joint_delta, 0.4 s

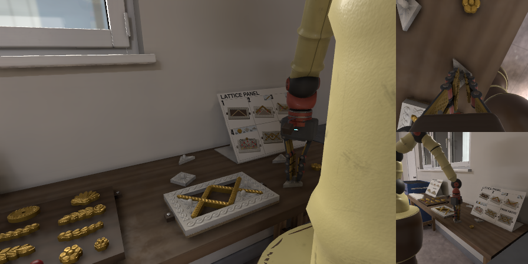R joints 30 4 39 106 0 31 32, 421 -229 836, 0 0 -100, -89 -46 0, 11. Torso joints 160. Base. Camera -51 256 1160, 91 -32 -27, -35 -94 -5

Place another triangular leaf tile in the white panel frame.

R499495497502500505501489 B500500500
